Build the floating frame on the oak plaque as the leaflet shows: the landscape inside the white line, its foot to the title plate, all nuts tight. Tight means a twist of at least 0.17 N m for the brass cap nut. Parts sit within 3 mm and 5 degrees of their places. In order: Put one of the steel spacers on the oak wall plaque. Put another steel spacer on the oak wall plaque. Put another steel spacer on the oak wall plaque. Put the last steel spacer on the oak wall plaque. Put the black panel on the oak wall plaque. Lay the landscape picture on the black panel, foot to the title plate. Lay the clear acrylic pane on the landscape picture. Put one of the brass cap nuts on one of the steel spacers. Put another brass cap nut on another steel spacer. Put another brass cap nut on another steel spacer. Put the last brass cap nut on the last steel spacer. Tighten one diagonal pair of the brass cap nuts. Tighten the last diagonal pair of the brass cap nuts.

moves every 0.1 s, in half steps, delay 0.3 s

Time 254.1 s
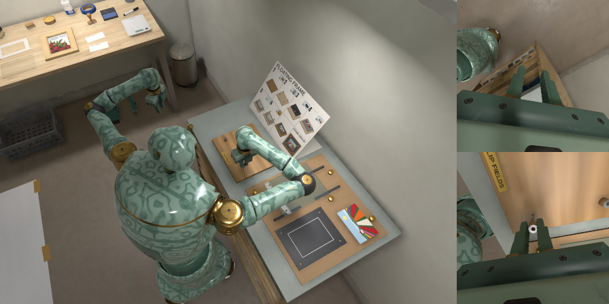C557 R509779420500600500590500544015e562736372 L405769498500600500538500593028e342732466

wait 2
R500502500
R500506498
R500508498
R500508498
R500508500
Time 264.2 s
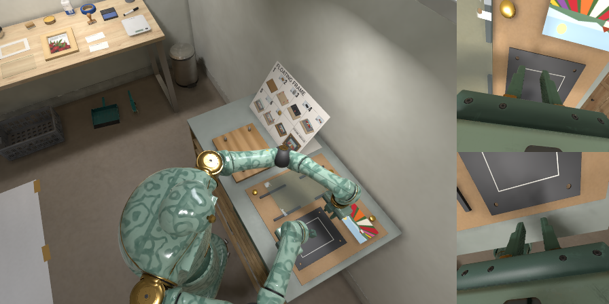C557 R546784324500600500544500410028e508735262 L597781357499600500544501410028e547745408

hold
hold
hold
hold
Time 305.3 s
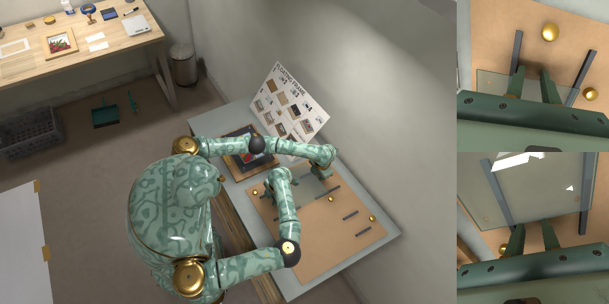C557 R540792380498600500545501411028e538731308 L597793409513599507545500411028e522750428

R502452498 L476460480491502516500
R499452496 L475460478491502516500
R501456496 L476462480492500514500
R504464497 L478470482492500512500
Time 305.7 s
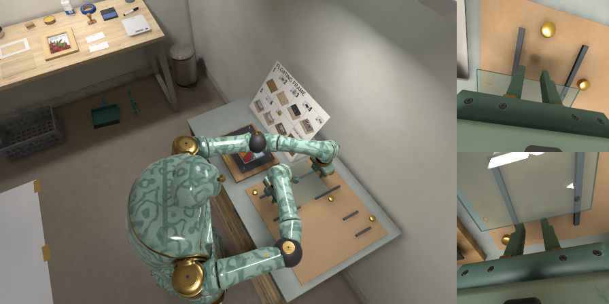C557 R538784379498600499546501411028e537725307 L595785408509600504545500411028e523745428

R508478500 L483482485
hold
hold
L491500487
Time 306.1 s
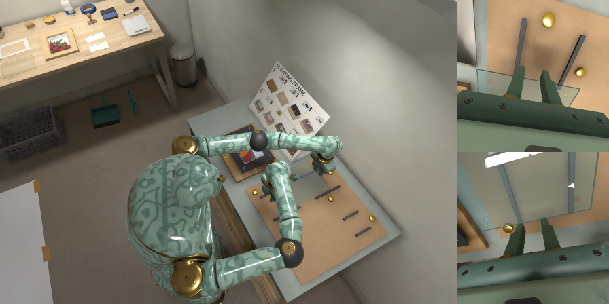C557 R536778378498600499546500411028e537720306 L593779407503600502545500411028e524741427

hold
R516494499503496493500 L488498492497496505500
R517494493503490493500 L483498497497490505500
R517492491503486493500 L478498502497486505500
R518492488503482493500 L474498505497482505500
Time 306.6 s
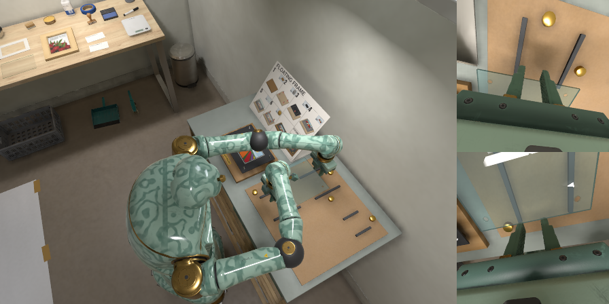C557 R536778378498600499547501412028e537720306 L592779407503600502546500411028e523741427

R520490486503480495500 L473496507497480505500
R522490488503480495500 L472496505495480505500
R520492488503480493500 L472494503494480503500
R519492490503482493500 L470496502494480503500
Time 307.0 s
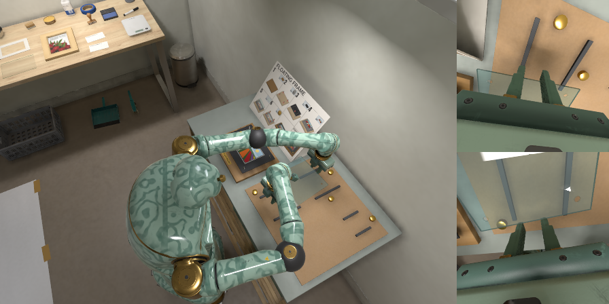C557 R537777374498600499558500418028e538721302 L589778411502600503557501418028e522742433

R519490492503482495500 L471496499495482505500
R521490492503480495500 L471496499495482505500
R521490492503480495500 L469494500494480503500
R519490494503480495500 L469494498494480503500
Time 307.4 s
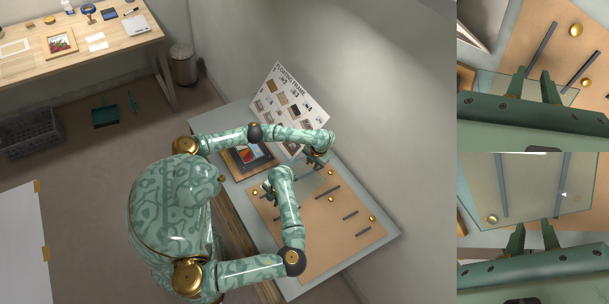C557 R538777371499600498567500426028e538722300 L585778415502600503567501426028e520743438

R520490496503480495500 L469494496494480503500
R520492496505480495500 L469494496494480503500
R520492498506480497500 L468494494494480503500
R518492499506480497500 L470494491495482505500
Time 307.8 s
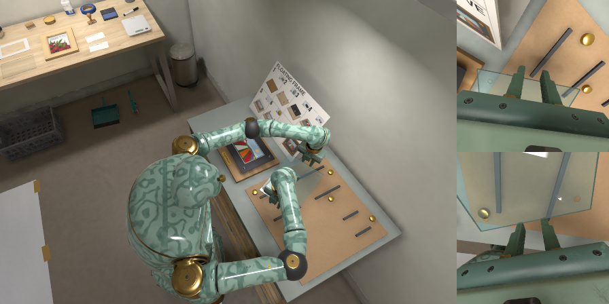C557 R541776368499600497578499437028e539723297 L581777418502600503577501436028e517742444

R518492501506480497500 L470494491493482503500
R518488501504480497500 L468496492493480503500
R517488503504480497500 L468494490494480503500
R517490503506480497500 L468492490494480503500
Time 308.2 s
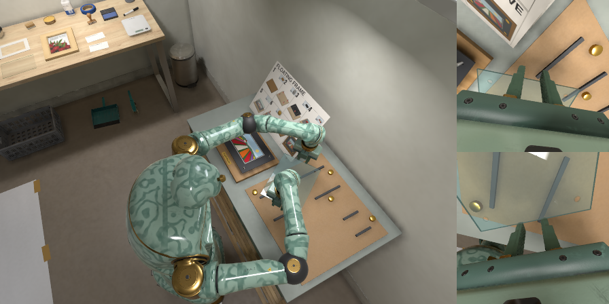C557 R544775365499600497586499449028e539724295 L576776421501600505586502448028e514741450

R517492505506480497500 L467494488493480503500
R515492505506480497500 L467496488493480503500
R514492508506480497500 L467494486493480503500
R514490508506480497500 L467492486494480501500
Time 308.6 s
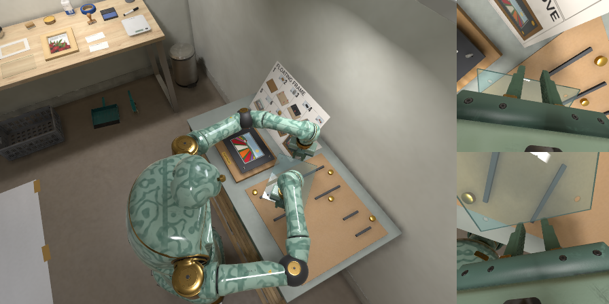C557 R547774364500600497593499462028e539725294 L571775423500600505592502462028e511739456

R516490509506478497500 L469492486494480501500
R514490512506478499500 L469494486493480503500
R512492512506480499500 L468494484493480503500
R510492512506480499500 L468494484492480501500
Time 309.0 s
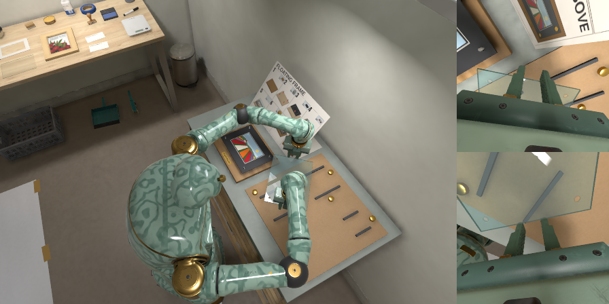C557 R551773362501600497597498478028e540727293 L564774425500600505597501477028e506736462

R509492513506482499500 L474492481494484501500
R505490515504486499500 L480494481494488501500
L488496480
L492496479492496501500
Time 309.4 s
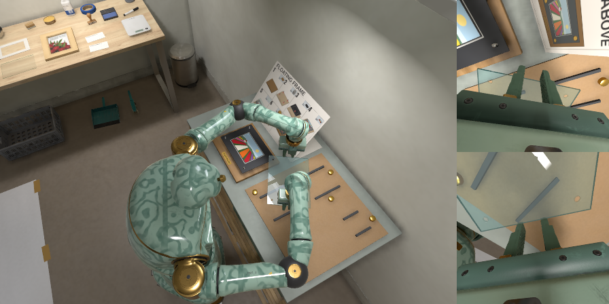C557 R554773362502600497600498491029e540728293 L559774426499600505600502490028e503734465

L494496479
hold
hold
B500500507
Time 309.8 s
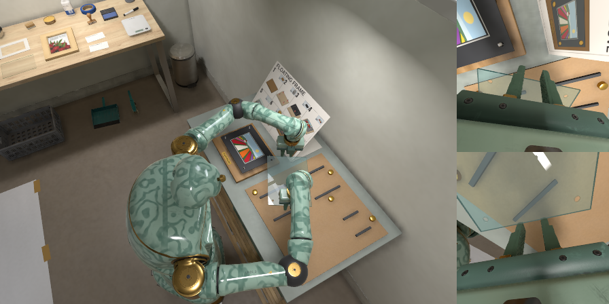C557 R555772362502600496600498494029e540728294 L558773427499600505600502494028e502734466

B499500521
R493496516 B499500536
B499500549
B498500560
B498500568
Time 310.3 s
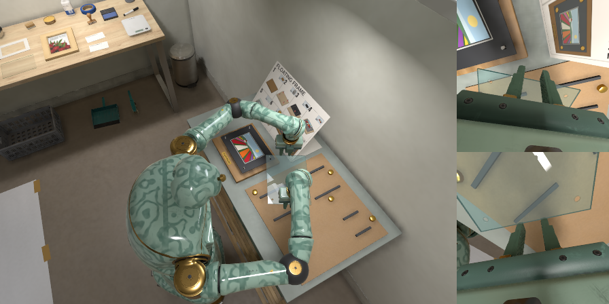C557 R554772366502600496600498498029e542728300 L554774431498600505600502498028e494734470

B498500573
B498500575
B498501572
L504496479 B498501567
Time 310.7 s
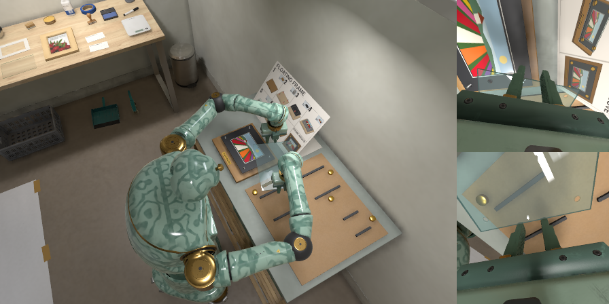C557 R549772385503600496599498513029e547728316 L539774449498600504599502513028e476734478

L506496478494500499500 B498500558
L506496478 B498500546
B499500533
B500500518
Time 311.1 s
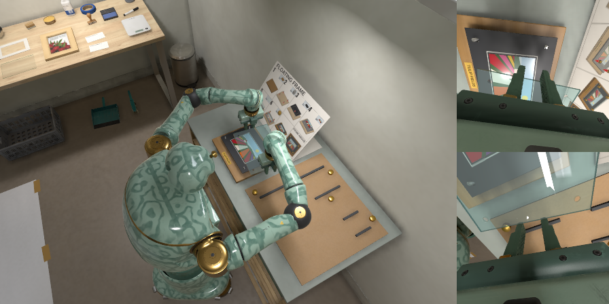C557 R536772412504600497593498536029e550728345 L512774472497600504594502535028e442734485

hold
hold
hold
hold
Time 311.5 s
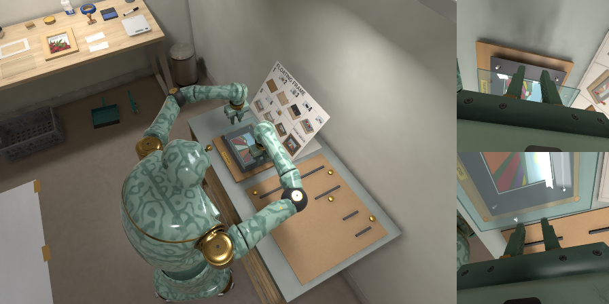C557 R530772420504600497590498543029e550728353 L501774478497600503590502543028e433734485

hold
R488496510
hold
hold
R486496511 L506500480
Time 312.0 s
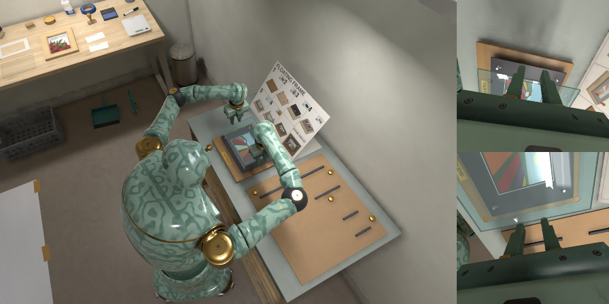C557 R530772420504600497590498543029e550728353 L501774478496600504590502543028e433734485

R485510509507498503500 L504514481
R483522509 L500526480493498497500
R484526511505496503500 L500534480
R484526511 L503534481
R485526509 L504532481
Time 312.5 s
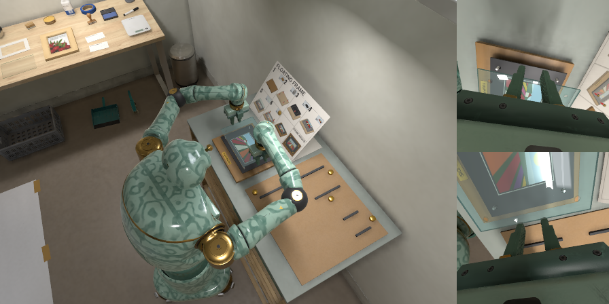C557 R530774420504600498590498543029e550730353 L501776478496600504590502543028e432736485

R485524509507498503500 L504524479493498497500
R487514509 L506512480
hold
hold
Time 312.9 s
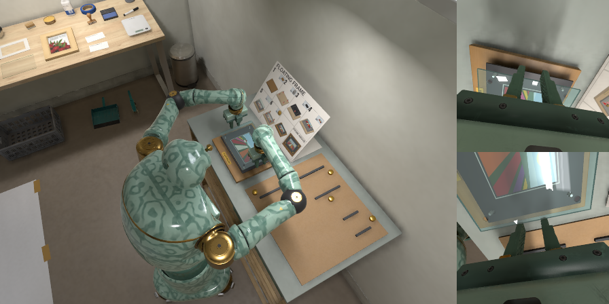C557 R529781420504600497590498544029e550734353 L500783477496600503590502543028e430740485

hold
R488498510 L506500480
R488502510 L506506480
R487506509 L507508482
R487508509 L509508482
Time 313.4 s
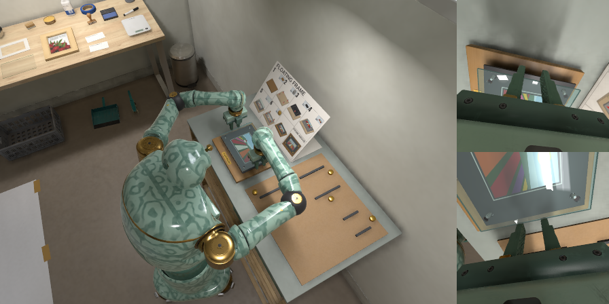C557 R529782420504600498590498544029e550735353 L499784477496600503590502544028e430740485

R488508510 L509508482
R488506510 L507508482
R488506510 L507508482
R487508509 L506508480
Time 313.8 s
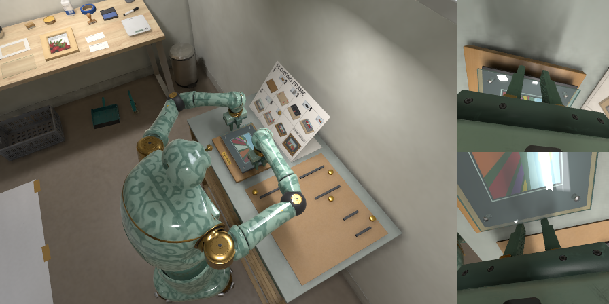C557 R529784420504600498590498544029e550737352 L499787477496600503590502544028e430742485

R487506509 L506510480
R500500500500500500500 L500500500500500500500
L500498500
hold
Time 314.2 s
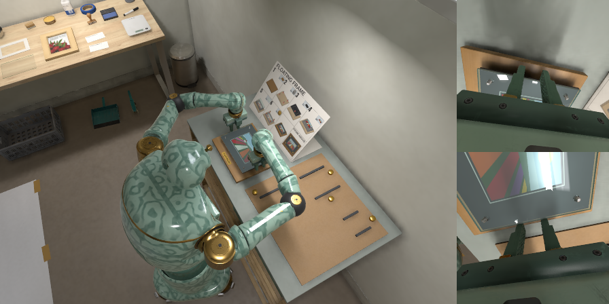C557 R529785420503600498590498544028e550738352 L499788477497600503590502544028e430743485

hold
hold
R501488494 L497486505
R502478489 L494472509
